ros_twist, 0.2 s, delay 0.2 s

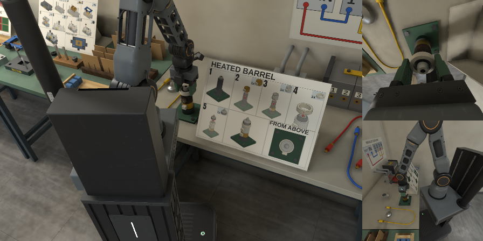R 320 -121 948, 0 0 -100, -40 -92 0, 51. Base. Camera -715 -284 1769, 71 14 -69, 10 -99 -10

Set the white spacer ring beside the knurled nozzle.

twist: {linear: {x: 0.000, y: 0.001, z: 0.063}, angular: {x: 0.00, y: 0.00, z: -0.42}}
gripper: {position: 0.038}
cmd_vel: {linear: {x: 0.000, y: 0.000}, angular: {z: 0.00}}
